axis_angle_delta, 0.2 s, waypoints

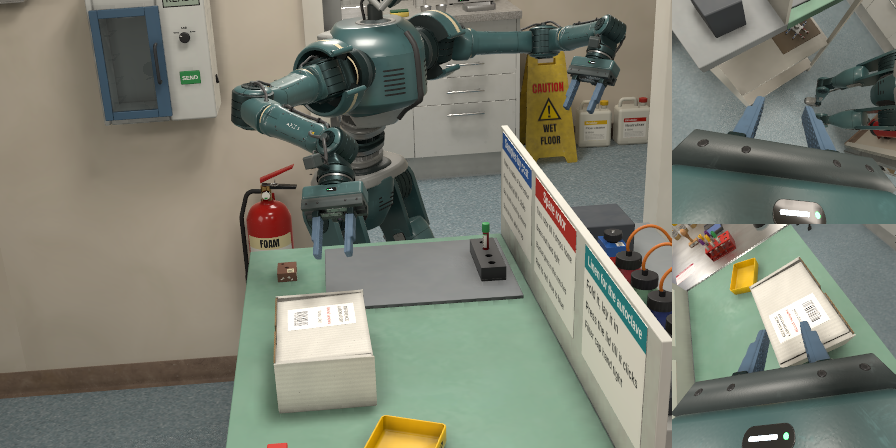R 504 -732 1082, 44 -62 -65, -87 -49 -12, 44. L 481 209 1110, -4 -64 -77, -100 5 1, 53. Base. Camera 1504 -1817 1716, -63 69 -37, 75 65 -7

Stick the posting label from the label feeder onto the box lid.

right position: -3.4 2.3 2.7; rotation: 0.98 0.20 0.00 0.5; gripper: 6.0
left position: 0.0 0.1 0.0; rotation: 0.94 -0.09 0.31 0.1; gripper: 6.0
base: 0.0 0.0 0.0
